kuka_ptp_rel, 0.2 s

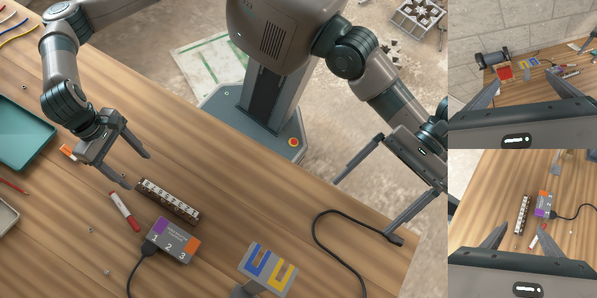R joints 84 22 -63 84 -78 91 139, 640 1 144, -12 49 -87, 97 24 0, 80. L joints 9 69 55 140 -90 96 31, 431 463 312, 87 -14 -48, -14 -99 4, 128. Torso joints 605. Base. Camera 828 334 1079, -37 -20 -91, -62 78 8

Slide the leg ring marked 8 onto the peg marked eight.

R: PTP_REL {A1 0.14, A2 0.00, A3 -0.05, A4 0.01, A5 -0.02, A6 0.16, A7 -0.03}
